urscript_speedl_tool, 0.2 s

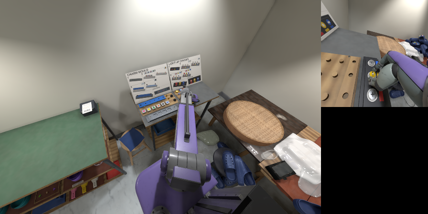R 308 777 735, -2 94 34, 100 0 7, 2, tips 15 33 122, 15 65 123, 6 34 81, -8 30 73, -18 31 65. Base. Head -31 50. Camera 814, 0 77 64, 100 0 0

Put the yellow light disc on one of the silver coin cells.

speedl(in_tool([0.001, 0.000, 0.004, 0.00, 0.00, 0.00]), a=5)
rq_move(247)
set_thumb([0.000, 0.000, 0.000])
set_index([0.000, 0.005, 0.005])
set_middle([0.000, 0.000, 0.000])
set_ring([-0.004, 0.001, 0.006])
set_little([0.009, 0.000, 0.000])
set_base([0.000, 0.000, 0.00])
set_head([0.00, 0.00])
